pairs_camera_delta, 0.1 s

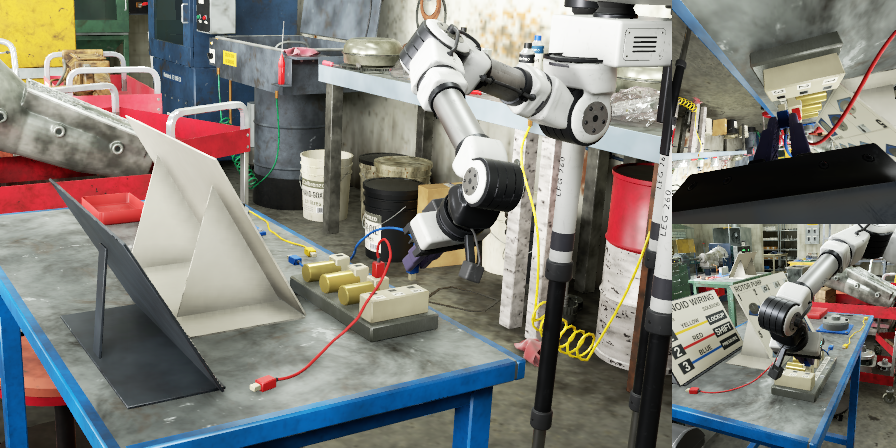R 122 55 1379, -38 48 79, -86 13 -49, 15. Base. Camera 527, 3 -96 -27

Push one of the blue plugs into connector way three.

position x=+0 y=+2 z=+1 grip=-8 | base forward=+0 left=+0 turn_left=+0.0
